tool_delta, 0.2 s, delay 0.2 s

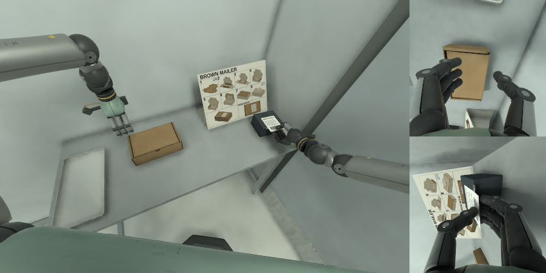R 364 583 511, -24 41 88, 12 91 -40, 0, tips 0 -8 144, 23 14 147, 0 8 145, -23 13 147. L -346 494 458, 0 100 0, -42 0 91, 59, tips 0 39 145, 23 -38 147, 0 -38 146, -23 -37 146. Base. Camera 664, 0 78 62, 100 0 0

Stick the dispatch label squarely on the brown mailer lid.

R500500501500500500500t500515493i500500500m500484492r500500500 L500500500500500500501t500501500i500500500m500500500r500500500 B500500500
